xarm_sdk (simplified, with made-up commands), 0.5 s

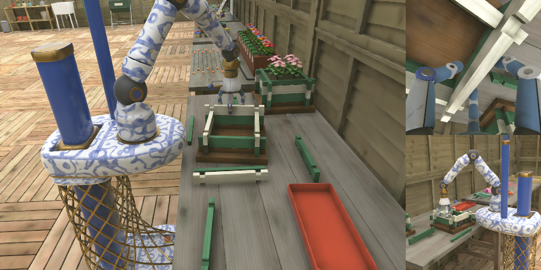R 420 245 131, 0 -1 -100, 15 99 -1, 62, tips 0 -28 147, 39 22 147, -39 23 146. Base. Camera 321 -915 661, -2 87 -49, 100 0 -5
arm.set_servo_cartesian([420.1, 244.9, 130.7, -179.7, -0.1, 171.4])
arm.set_gripper_position(374)
arm.move_thumb(0.0, -28.4, 146.7)
arm.move_index(38.7, 22.1, 146.6)
arm.move_middle(-38.6, 22.7, 146.5)
base.move(0.0, 0.0, 0.0)

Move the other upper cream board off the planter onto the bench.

arm.set_servo_cartesian([420.0, 244.9, 130.7, -179.7, -0.2, 171.4])
arm.set_gripper_position(225)
arm.move_thumb(0.0, -15.9, 148.7)
arm.move_index(26.7, 15.5, 147.5)
arm.move_middle(-26.6, 15.4, 147.4)
